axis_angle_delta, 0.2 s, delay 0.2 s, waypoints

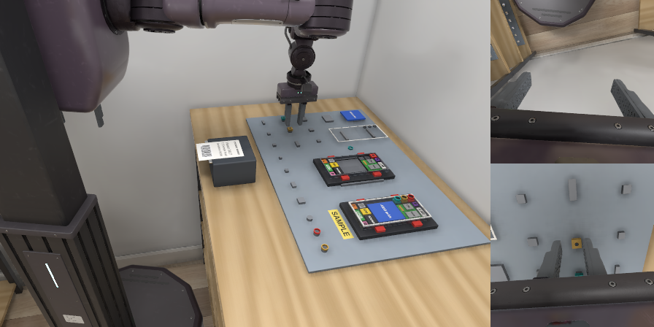R 364 -516 51, 0 0 -100, -29 96 0, 28. L 282 122 51, 0 0 -100, 0 100 0, 110. Base. Camera -590 -437 588, 80 6 -60, 9 -100 2

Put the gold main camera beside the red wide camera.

right position: 0.3 0.8 -0.7; rotation: 0.60 -0.36 -0.71 0.4
left position: -0.1 0.0 0.0; rotation: -0.61 -0.79 0.03 0.1
base: 0.0 0.0 0.0
